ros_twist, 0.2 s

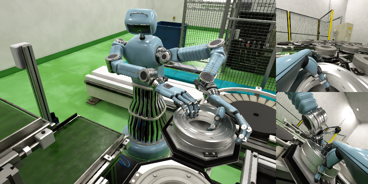R 542 460 296, 13 38 -91, 31 86 41, 86, tips 16 38 127, 25 141 127, 7 141 127, -11 141 122, -27 141 107. L 606 628 301, 70 -10 -70, -24 -97 -10, 87, tips 16 -37 127, 25 -140 127, 7 -140 127, -12 -141 122, -28 -144 106. Camera 1228 633 782, -75 -44 -49, -51 86 0

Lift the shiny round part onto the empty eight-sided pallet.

right_twist: {linear: {x: -0.003, y: -0.015, z: 0.091}, angular: {x: 0.00, y: 0.00, z: 0.00}}
right_gripper: {position: 0.084}
right_thumb: {thumb_x: 0.000, thumb_y: 0.000, thumb_z: 0.000}
right_index: {index_x: 0.000, index_y: 0.000, index_z: 0.000}
right_middle: {middle_x: 0.000, middle_y: 0.000, middle_z: 0.000}
right_ring: {ring_x: 0.000, ring_y: 0.000, ring_z: 0.000}
right_little: {little_x: 0.000, little_y: 0.000, little_z: 0.000}
left_twist: {linear: {x: -0.003, y: -0.002, z: 0.118}, angular: {x: 0.00, y: 0.00, z: 0.00}}
left_gripper: {position: 0.086}
left_thumb: {thumb_x: 0.000, thumb_y: 0.000, thumb_z: 0.000}
left_index: {index_x: 0.000, index_y: 0.000, index_z: 0.000}
left_middle: {middle_x: 0.000, middle_y: 0.000, middle_z: 0.000}
left_ring: {ring_x: 0.000, ring_y: 0.000, ring_z: 0.000}
left_little: {little_x: 0.000, little_y: 0.000, little_z: 0.000}
